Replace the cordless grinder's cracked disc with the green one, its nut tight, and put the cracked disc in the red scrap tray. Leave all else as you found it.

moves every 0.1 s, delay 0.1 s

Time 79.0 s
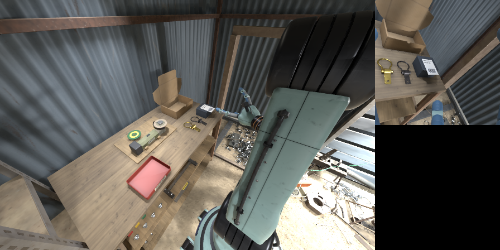C542 R556587384459507591591494541142t500418647i571541647m429541647e543513295

hold
B500499500
B502495500
B503490500
B504486500
B506482500
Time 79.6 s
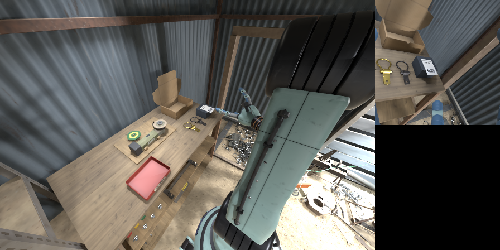C542 R556587384459507591591494541142t500418647i571541647m429541647e544513295

B508478500
B509473500
B509470500
B510468500
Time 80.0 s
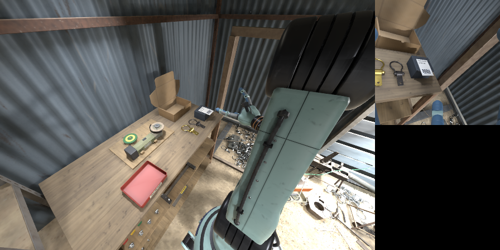C542 R556587384459507591591494541142t500418647i571541647m429541647e544513295

B511466500
B511464500
B512464500
B512463500
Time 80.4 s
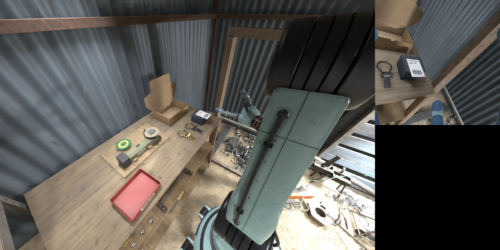C542 R556587384459507591591494541142t500418647i571541647m429541647e544513295

B512463500
B511465500
B511466500
B510468500
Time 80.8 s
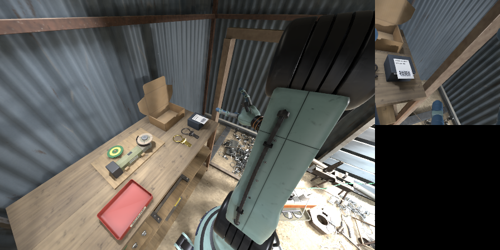C542 R556587384459507591591494541142t500418647i571541647m429541647e543513294

B509471500
B508474500
B507478500
B506482500
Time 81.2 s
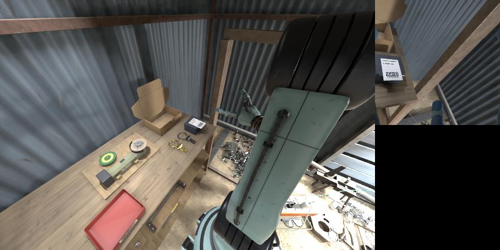C542 R556587384459507591591494541142t500418647i571541647m429541647e543513294

B505486500
B503490500
hold
hold
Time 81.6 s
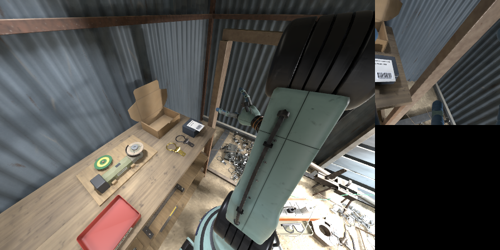C542 R556587384459507591591494541142t500418647i571541647m429541647e543513294

hold
hold
hold
hold
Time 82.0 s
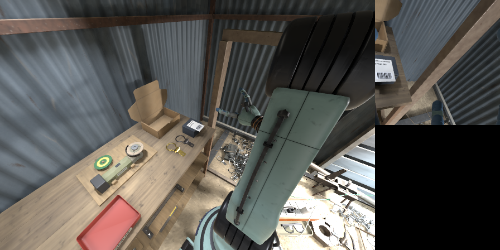C542 R556587384459507591591494541142t500418647i571541647m429541647e543513295

hold
R498500500499500500500t500501500i499500500m501500500
R486502499494498502500t500512500i490494500m510494500
R472505498489496503500
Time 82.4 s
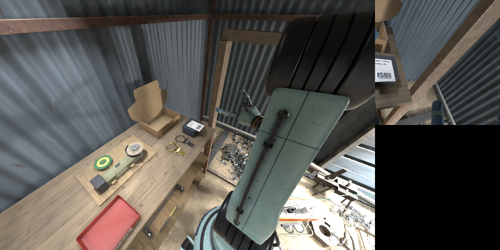C542 R556587384459507591591494541142t500418647i570541647m429541647e543513294

R461506497483494505500t500510499i491495499m509495499
R454508497477492506500t500506499i491495499m509495499
R452508497474491506500t500505500i490494500m510495500
R452508498472492507500t500505500i490494500m510494500
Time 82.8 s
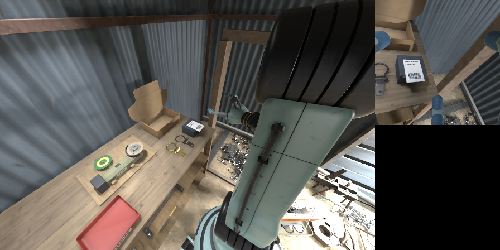C542 R540590383450526583587512548118t500433646i557533647m443533647e534511286

R451508498471494506500t500506500i489494500m511494500
R451508498471495504500t500508500i490494500m510494500
R452508497472497501500t500509500i490494500m510494500
R453508498474499499500t500509500i490494500m510494500
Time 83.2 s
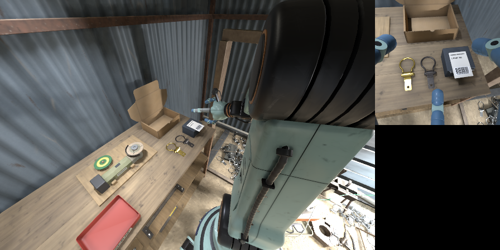C542 R518595381440552561580540545093t500440646i544526647m456526647e529510281

R455507498476501498500t500509500i490494500m510494500
R456508498478502496500t500508500i496498500m504497500
R457508497480503494500t500512500i496498500m504497500
R459508497482505492500t500512500
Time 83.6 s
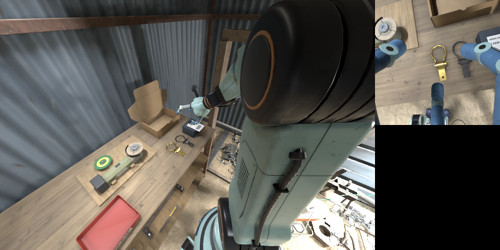C542 R498599380443573538582550527069t500452646i534519647m466520647e528510282

R459507498484506491500t500503500i493496499m507496499
R459507498486506490500t500513497i479488493m521488493
R458508497487507489500t500507499i493496498m507496498
R454509497488509489500t500501501i506504502m494504502
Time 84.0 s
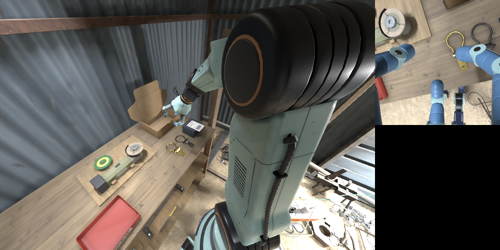C542 R480603378456587522590543509047t500463646i525514645m475514645e525512289

R452509497489510488500
R450510497489510488500i508504502
R448511497491510488500
R448511496493510489500
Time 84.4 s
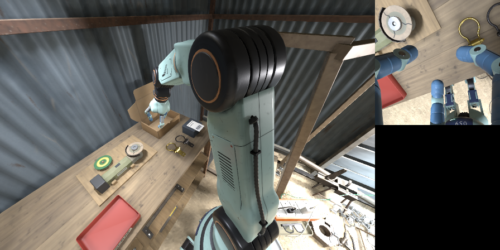C542 R459607377476597510596525490054t500465647i530518647m470517647e515517300

R448511496494510491500
R449513496495510493500
R452519496497509494500
R456527496498509495500
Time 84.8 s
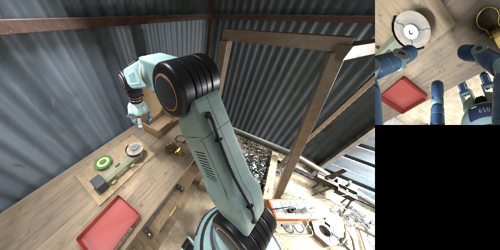C542 R437612375492600503596509473056t500464647i531518647m469518647e498529311

R467536497498508497500
R478544499498507498500
R489544499499505499500
R496540500500504499500
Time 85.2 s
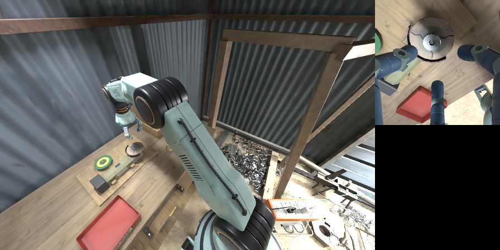C542 R422627374499600500592501462056t500464647i531518647m469518647e484543318

R500531500500503500500
R501523500
R501513500
hold
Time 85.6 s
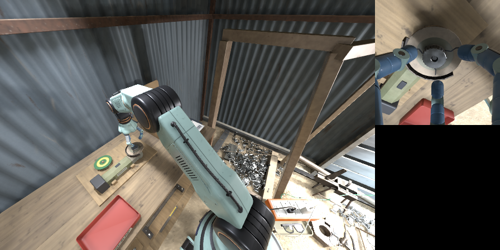C542 R421641374500600500591500458056t500464647i531518647m469518647e481548320

hold
hold
R497504492
R495509485
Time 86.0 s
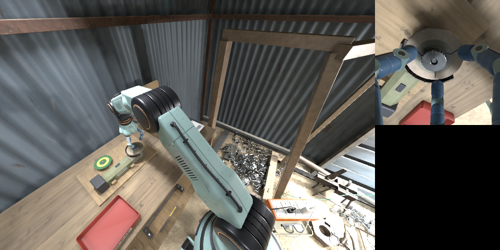C542 R421643373500600500591500458056t500464647i531518647m469518647e480548320

R497514489
R499516496
R500512500
hold
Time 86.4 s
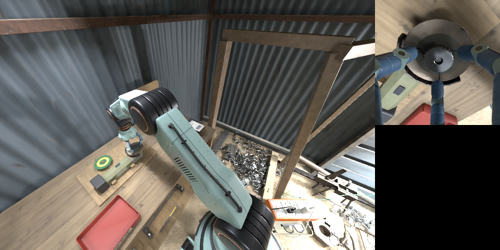C542 R419649369500600500591500458056t500464647i531518647m469518647e479549319

hold
hold
R501501500
R501503500
R501504500
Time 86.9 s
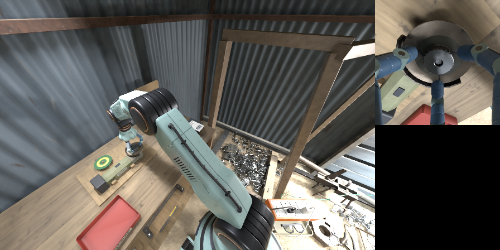C542 R419649370500600500591500458056t500464647i531518647m469518647e479549320

R500505500
R500505500
R500504499
R500500500
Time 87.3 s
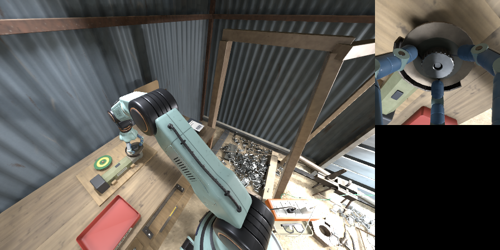C542 R420651370500600500591500458056t500464647i531518647m469518647e478550320

hold
hold
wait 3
R500500499t500506500i495498500m505497500
R500500499500499500500
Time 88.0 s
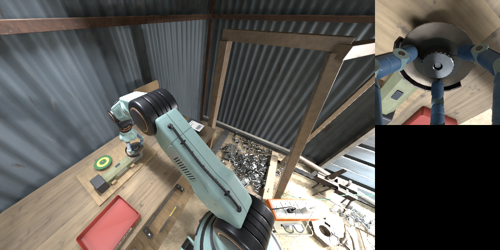C542 R420651370500600500591500458055t500464647i531518647m469518647e478550320

R500500500t500506500m505497500
R500500500500498500500t500506500i496498500m505497500
Rt500506500i496497500m505497500
R500500500500498500500t500506500i496497500m505497500
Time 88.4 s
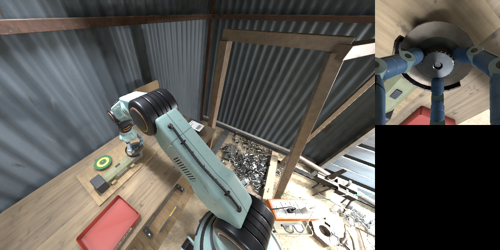C542 R420651369500600500592500460041t500473647i526515647m476514647e478550320

R500500500500496500500t500501500i496497500m505497500
R500500500500493500500i499500500m505497500
R500500500500485500500t500506498i496498498m505497498
R500500500500476500500t500513495i489493495m512494494
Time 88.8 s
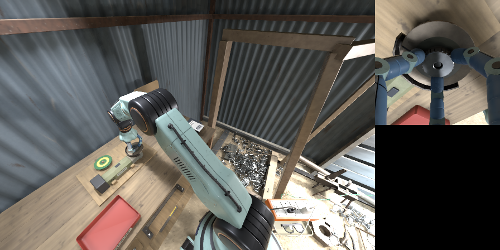C542 R419651369500600500595500468035t500474647i523514647m479511648e478550320

R500500500500464500500t500514495i486490494m514494493
R500500500500454500500i487490494
R501500501500449500500t500513495i486489494m515493493
R500500501500448500500t500514494i484488492m517491491
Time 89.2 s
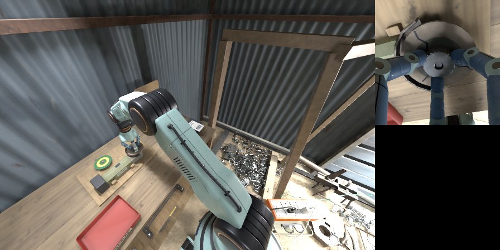C542 R419651369500600500597500526033t500477647i522514646m480511647e478550320

R500500501500448500500t500515493i483487491m519491490
R500500500500448500500t500516493i482487491m520490490
R499500500500448500500
R499500501499448500500i482486491
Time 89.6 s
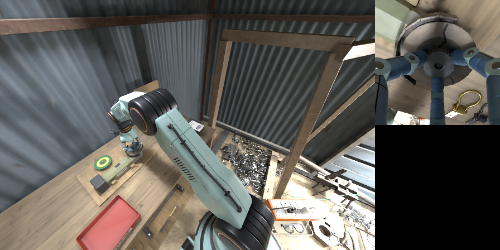C542 R420651369500600500549500587032t500477646i522514646m480511647e478550320

R499500500499448500500
R499500500500448500500
R499500500500448500500
R499499499499449500500
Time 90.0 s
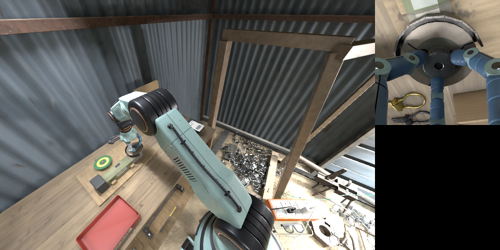C542 R420651370500600500472500596032t500477647i522514646m480511647e478550320

R499500499499449500500
R499500499499448500500i483485490m520491489
R499499499499448500500
R499500498500448500500
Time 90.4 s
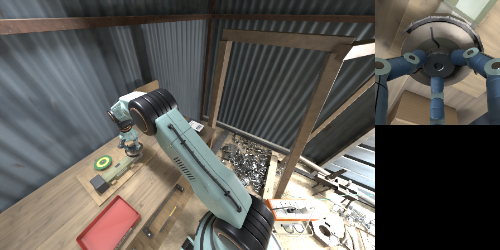C542 R420651370500600500412500548032t500477647i522514646m480511647e478550320

R499500498500449500500
R499499498499449500500
R499499498499448500500
R500500498499448500500
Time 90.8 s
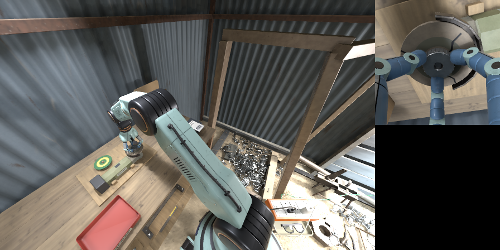C542 R420651370500600500404500471032t500477647i522513646m480511646e478550320

R500499498500449500500
R500499498500448500500
R500499499499449500500
R501499499499449500500
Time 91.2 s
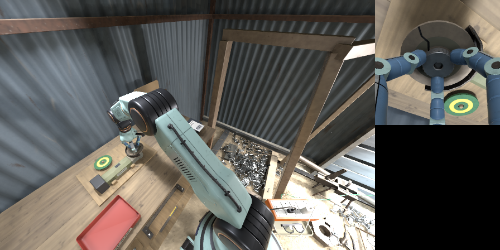C542 R419651370500600500453500412032t500476647i522513646m480511646e478550320

R501499499500448500500
R501499499500447500500
R501499500500448500500
R501499500499453500500
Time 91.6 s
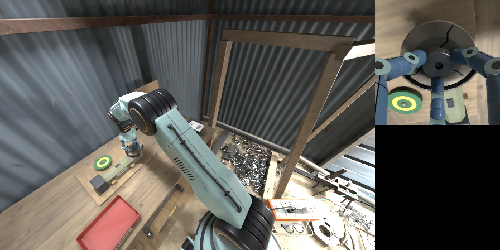C542 R419651369500600500530500405032t500477647i522513646m480511646e478550320

R501499500499470500500
hold
hold
R501500501500500500500
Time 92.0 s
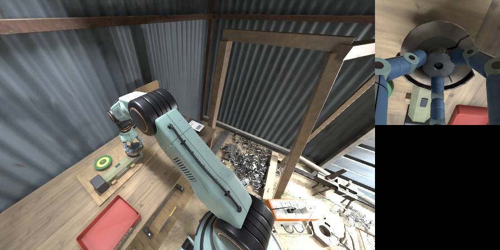C542 R419651369500600500562500422032t500477647i522513646m480511646e478550320

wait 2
R501499501500502500500t500512495i487489493m515493493
R501499501500504500500t500504498i495496498m505498498
R501500501500509500500t500499500i501501500m499500500
R501500501500516500500t500497500i502502500m497501500
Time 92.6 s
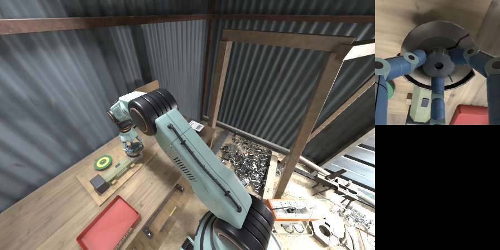C542 R419651369500600500559500419034t500476647i523513646m480512646e478550320

R501500501500533500500t500495500i504502500m496502500
R500500500500549500500t500493500i505503500m494503500
R500500500500555500500t500495500i502501500m494502500
R500500500500555499500t500498500m497501500
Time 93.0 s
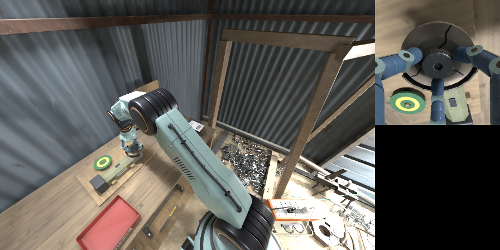C542 R420651369500600500506500400046t500469647i527516646m474515647e479550320

R500500500500556499500
R499500500501556500500
R500500500501557500500
R500500500500555500500
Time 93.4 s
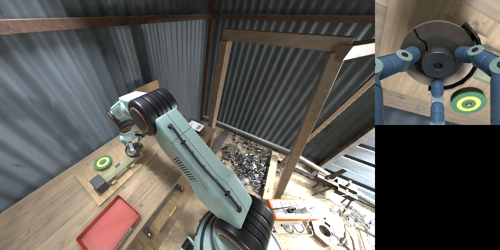C542 R420651370500600500428500430047t500468647i527515646m472516647e478550320

R500500500500556500500
R500500500500556500500
R500500500500557500500
R500500500500557500500
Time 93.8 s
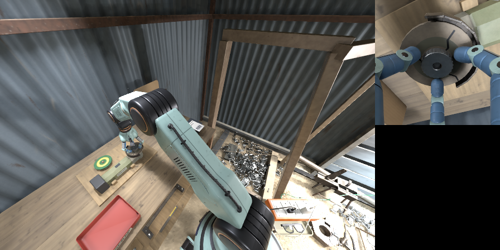C542 R420651369500600500400500508047t500468647i527515646m472516647e478550320

R500500500500556500500
R500500500500556500500
R500500500500556500500
R500500500500555500500
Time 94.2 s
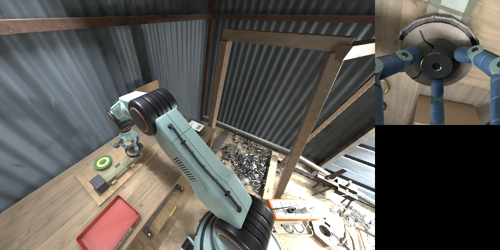C542 R420651369500600500441500581047t500468647i527515646m472516647e478550320

R500500500500556500500
R500500500500556500500
R500500500500556500500
R500500500501556499500
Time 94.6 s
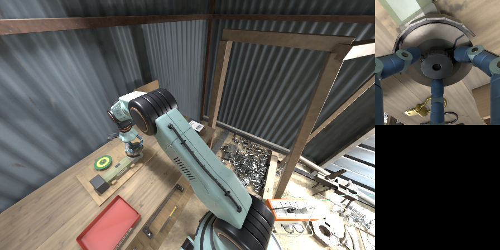C542 R420651369500600500522500598047t500468647i527515646m472516647e478550320

R500500500501556499500
R500500500500555500500
R500500500500557500500
R500500500501552500500
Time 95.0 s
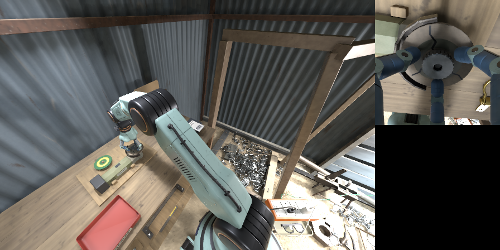C542 R420651370500600500588500547047t500468647i527515646m472516647e478550320

R500500500501532500500
R500500500500512500500
R500500500
hold
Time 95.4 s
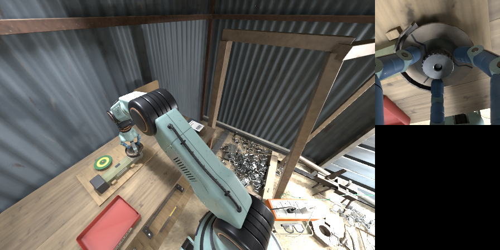C542 R420651370500600500600500508047t500468647i527515646m472516647e478550320

Rt500505500i496498500m505498500
R500500500500499500500
R500500500500498500500t500505500i496498500m504498500
R500500500500498500500t500505500i496498500m504497500
R500500500500497500500t500505500i496498500m504497500
